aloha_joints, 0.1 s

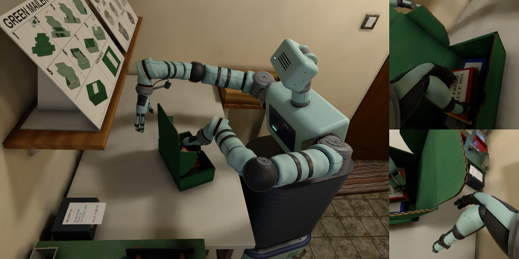R joints 102 50 -51 64 125 -109 19, 656 -171 181, -16 -20 -97, 58 77 -26, 81, tips 12 -11 103, 18 89 104, 3 90 105. L joints 112 37 -86 110 80 -80 103, 507 -64 62, 1 0 -100, -89 45 -1, 59, tips 13 -4 104, 17 -75 105, 3 -75 105. Torso joints 119. Base. Camera 776 648 824, -29 -72 -64, -95 31 8
[1.954, 0.652, -1.497, 1.921, 1.390, -1.390, 1.801, 0.73, 0.013, -0.004, 0.104, 0.017, -0.075, 0.105, 0.003, -0.075, 0.105, 1.775, 0.874, -0.899, 1.117, 2.190, -1.906, 0.336, 1.00, 0.012, -0.011, 0.103, 0.018, 0.089, 0.104, 0.003, 0.090, 0.105, 0.119, 0.000, 0.000, 0.000]

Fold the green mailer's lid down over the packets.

[1.937, 0.647, -1.503, 1.912, 1.381, -1.377, 1.791, 0.72, 0.015, -0.006, 0.105, 0.017, -0.075, 0.105, 0.003, -0.078, 0.107, 1.851, 0.767, -0.957, 1.046, 2.174, -1.932, 0.437, 1.00, 0.012, -0.010, 0.104, 0.018, 0.089, 0.104, 0.003, 0.090, 0.105, 0.119, 0.000, 0.000, 0.000]
